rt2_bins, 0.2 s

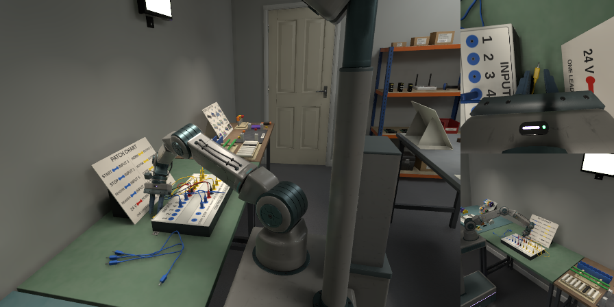R 624 -230 30, -2 51 -86, 100 5 0, 27. Base. Camera -12 678 639, 28 -90 -32, -96 -28 -5

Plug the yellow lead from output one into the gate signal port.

0 127 128 125 128 128 128 193 128 128 128
